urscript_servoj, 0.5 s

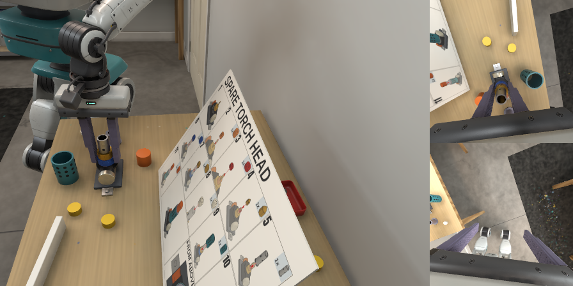R joints 123 13 -95 79 -58 98 -113, 439 -30 279, 0 0 -100, 0 -100 0, 128. L joints -38 119 19 94 113 -67 36, 438 458 60, 0 0 -100, 38 -93 0, 37. Torso joints 311. Base. Camera 880 829 547, -75 -21 -63, -32 95 6
servoj([2.1547, 0.2350, -1.6654, 1.3834, -1.0190, 1.7190, -1.9787]) # right
rq_move(0) # right
servoj([-0.6661, 2.0826, 0.3332, 1.6459, 1.9675, -1.1699, 0.6345]) # left
rq_move(182) # left
set_torso([0.311])
set_base([0.000, 0.000, 0.0000])

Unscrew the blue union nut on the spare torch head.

servoj([-0.6200, 2.1701, 0.2079, 1.6457, 2.0698, -1.0884, 1.6915]) # left
rq_move(201) # left
set_base([0.000, 0.000, -0.0002])
